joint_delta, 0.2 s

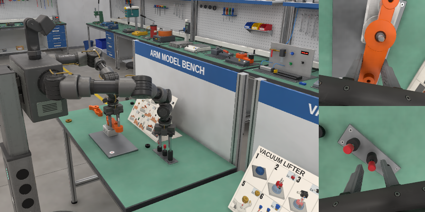R joints 91 35 -122 74 -61 9 -99, 588 -371 72, 0 -1 -100, 77 -64 0, 38. L joints 93 -6 -113 92 -67 2 95, 450 -27 107, 0 0 -100, 100 -6 0, 38. Torso joints 789. Base. Camera -312 -1655 907, 52 77 -36, 83 -56 0

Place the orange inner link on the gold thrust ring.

R494498500495506497499500 L499502500502502498500462
